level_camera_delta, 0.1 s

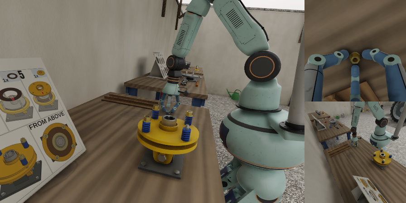R 119 309 921, -3 100 -6, -95 -4 -31, 32, tips 0 -24 146, 21 12 146, -20 12 146. Base. Camera 1145, 3 28 96, 99 -11 0

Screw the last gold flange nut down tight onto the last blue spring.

R500500500500500500493t500503500i498499500m502499500 B500500500
